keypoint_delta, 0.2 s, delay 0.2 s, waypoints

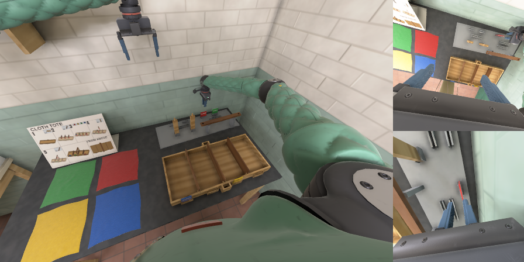R 70 695 917, 0 100 -1, -36 0 93, 22. L -227 205 612, 0 100 0, 94 0 34, 110. Base. Head -20 48. Camera 863, 0 75 66, 100 0 0

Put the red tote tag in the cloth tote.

R498573509498500500500500501 L501500500501499499501499499 B500500500
